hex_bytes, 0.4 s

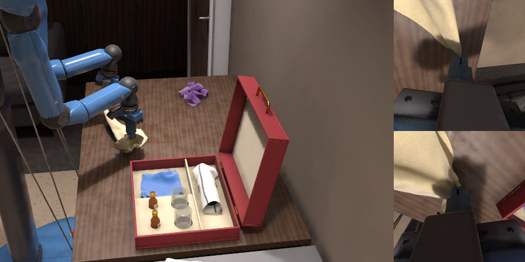R -249 1087 1696, 0 100 2, 80 2 -60, 2. L -400 1061 1948, -25 97 -4, -97 -26 -4, 1. Base. Camera 1172, 1 53 85, 100 -1 0

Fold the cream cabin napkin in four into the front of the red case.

80B90858A7489195F7FC182865C5BBABF8707B2FFF800800800
